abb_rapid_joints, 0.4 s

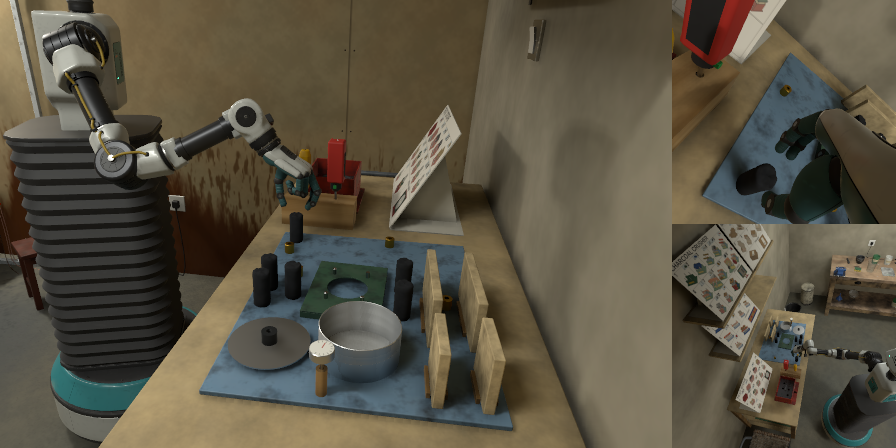R joints 24 37 95 25 -81 19, 533 -464 110, 0 0 -100, 95 -30 0, 44, tips 15 17 125, 23 76 126, 6 76 126, -10 40 67, -22 39 60. Torso joints 349. Base. Camera 431 -1493 505, 17 90 -40, 98 -18 3
MoveAbsJ [23.9,36.8,94.7,25.3,-80.5,18.8], vmax, fine, tool0;
g_MoveTo 43.8;
Set_thumb [15.2,17.2,124.7];
Set_index [23.5,75.9,125.7];
Set_middle [6.2,76.3,125.5];
Set_ring [-9.9,40.1,66.6];
Set_little [-21.7,39.0,60.1];
Set_torso [348.9];
Set_base [0.0,0.0,0.0];

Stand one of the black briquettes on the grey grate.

MoveAbsJ [21.8,35.0,91.8,24.0,-75.8,17.4], vmax, fine, tool0;
g_MoveTo 43.9;
Set_thumb [15.3,17.0,124.8];
Set_index [23.5,76.0,125.7];
Set_middle [6.1,76.5,125.6];
Set_ring [-10.0,40.3,66.0];
Set_little [-21.5,39.0,60.2];
Set_base [-0.1,0.1,0.0];
